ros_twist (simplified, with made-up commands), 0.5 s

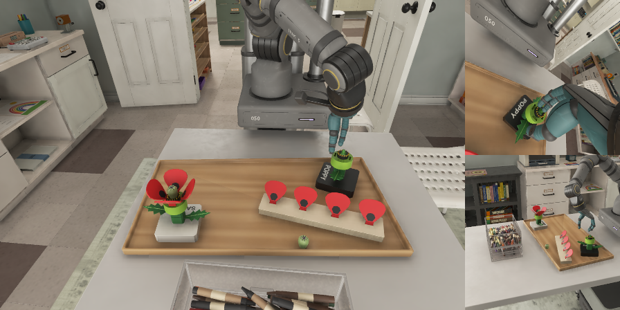R 390 154 143, 16 -3 -99, -91 39 -16, 38, tips 13 13 105, 18 63 105, 4 63 106. Base. Camera 951 7 518, -80 -13 -59, -13 99 -5

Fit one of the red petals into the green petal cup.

twist: {linear: {x: 0.093, y: -0.092, z: -0.127}, angular: {x: -0.22, y: -0.58, z: 0.28}}
gripper: {position: 0.037}
thumb: {thumb_x: 0.000, thumb_y: 0.000, thumb_z: 0.000}
index: {index_x: 0.000, index_y: 0.000, index_z: 0.000}
middle: {middle_x: 0.000, middle_y: 0.000, middle_z: 0.000}
cmd_vel: {linear: {x: 0.000, y: 0.000}, angular: {z: 0.000}}
